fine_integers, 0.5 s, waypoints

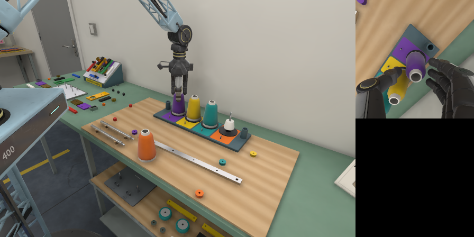R 571 527 133, 0 0 -100, 7 100 0, 65, tips 0 -45 176, 30 42 178, 0 44 178, -30 42 178. Base. Camera 531 -416 526, 3 87 -49, 100 -3 2
57136,52680,13349,1134,31364,-29,6548,0,-4475,17559,3034,4213,17792,0,4403,17779,-3034,4217,17787,0,0,0

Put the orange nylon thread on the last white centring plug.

54262,45172,17946,2349,31282,-31,6689,0,-4633,17560,3034,4413,17792,0,4381,17767,-3034,4417,17787,2,1,-3
